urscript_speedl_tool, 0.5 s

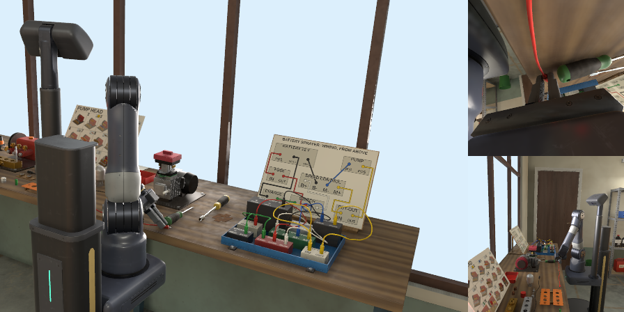R -202 653 1455, 67 73 -12, 22 -4 97, 11. Base. Camera 674, 2 26 96, 100 -7 0

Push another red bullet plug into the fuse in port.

speedl(in_tool([-0.138, 0.057, -0.078, -0.09, 0.56, 1.05]), a=5)
rq_move(255)
set_base([0.000, 0.000, 0.000])
